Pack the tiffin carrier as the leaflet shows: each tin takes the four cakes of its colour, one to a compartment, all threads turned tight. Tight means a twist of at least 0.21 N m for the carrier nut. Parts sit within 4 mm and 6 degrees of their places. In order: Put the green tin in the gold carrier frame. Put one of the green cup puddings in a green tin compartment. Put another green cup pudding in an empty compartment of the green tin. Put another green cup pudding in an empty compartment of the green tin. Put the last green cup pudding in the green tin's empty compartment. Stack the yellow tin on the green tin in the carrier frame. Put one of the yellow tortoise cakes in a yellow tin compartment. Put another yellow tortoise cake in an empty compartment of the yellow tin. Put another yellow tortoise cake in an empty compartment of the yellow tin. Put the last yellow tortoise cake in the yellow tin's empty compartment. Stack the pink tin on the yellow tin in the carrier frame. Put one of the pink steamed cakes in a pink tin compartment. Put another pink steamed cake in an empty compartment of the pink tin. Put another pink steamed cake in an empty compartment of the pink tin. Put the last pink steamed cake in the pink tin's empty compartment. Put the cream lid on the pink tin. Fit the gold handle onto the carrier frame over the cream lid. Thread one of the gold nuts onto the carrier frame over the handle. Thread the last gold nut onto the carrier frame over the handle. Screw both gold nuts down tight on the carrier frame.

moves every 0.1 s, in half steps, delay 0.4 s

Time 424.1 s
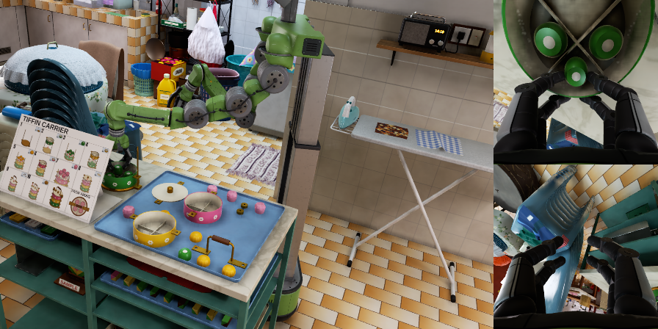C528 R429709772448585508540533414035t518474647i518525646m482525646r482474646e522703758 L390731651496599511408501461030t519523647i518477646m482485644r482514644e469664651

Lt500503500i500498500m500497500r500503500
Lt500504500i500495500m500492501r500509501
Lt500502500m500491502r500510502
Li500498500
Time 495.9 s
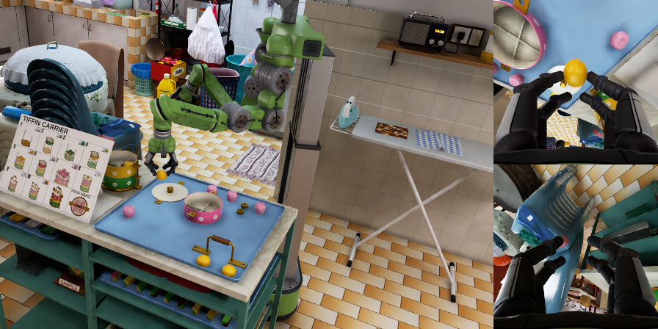C528 R429709772448585509540533414035t518474647i518525646m482525646r482474646e521704759 L442699598497599514402500478031t519523646i518476646m482486644r482515644e506656632

L421460585501492503500e444466523
L418472586501492503500
L417486588501492503500
L418496586499492502500
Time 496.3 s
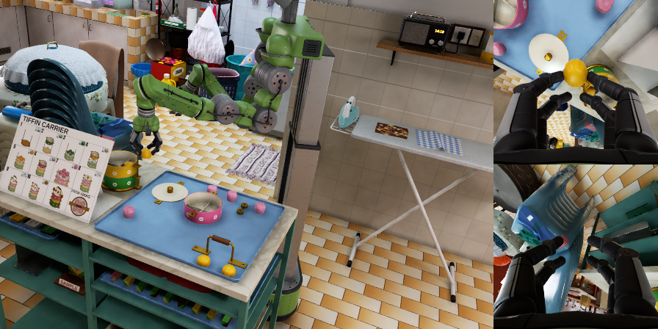C528 R429709772448585509540533414035t518474647i518525646m482525646r482474646e521704759 L424689615496599514404500473031t519523646i518476646m482486644r482515644e495651636

L422504583499492502500
L434508569501492503500
L450508554
L467506536500496504500
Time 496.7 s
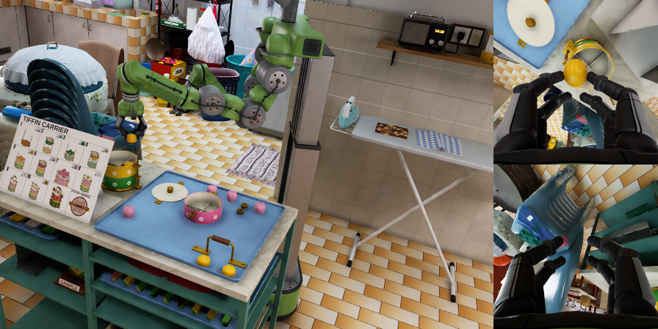C528 R429709772448585508540533414035t518474647i518525646m482525646r482474646e522703758 L406684634496599514406501467031t519523646i518476646m482486644r482515644e483645642

L479502523
L489502510501498503500
L496500505
hold
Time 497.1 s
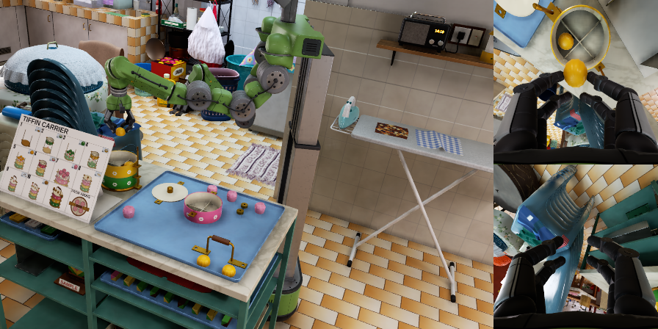C528 R429709772448585508540533414035t518474647i518525646m482525646r482474646e522703758 L393686648496599514407501463031t519523646i518476646m482486644r482515644e471644648

L502498501
hold
hold
hold
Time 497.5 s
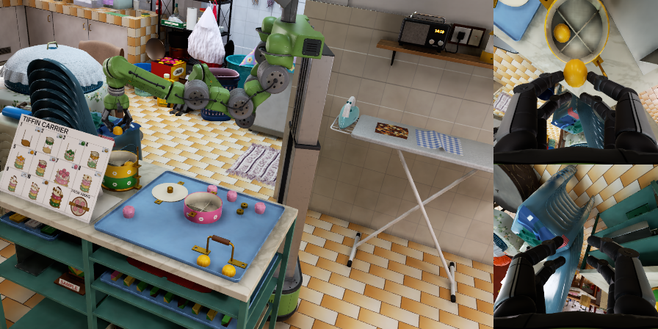C528 R429709772448585508540533414035t518474647i518525646m482525646r482474646e522703758 L390686650494599514408500462031t519523646i518476646m482486644r482515644e468644650

hold
hold
L503498497
hold
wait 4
